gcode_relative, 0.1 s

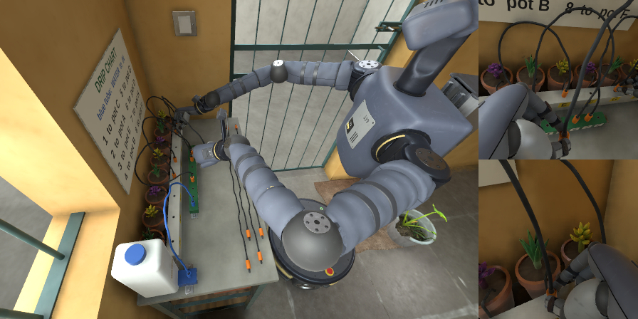R 803 -134 80, 32 57 -76, 91 -41 7, 0, tips 17 37 124, 16 58 126, 7 45 62, -10 43 56, -22 42 51. L 606 64 185, 10 -71 -70, -92 -34 20, 1, tips 14 -35 124, 16 -58 126, 7 -45 62, -10 -43 56, -22 -42 51. Base. Camera 445 585 751, 5 -66 -75, -99 -14 6

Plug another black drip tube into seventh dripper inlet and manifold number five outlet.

T2 G91 G1 X0.0 Y0.0 Z0.0 A0.0 B0.0 C0.0 S0.0
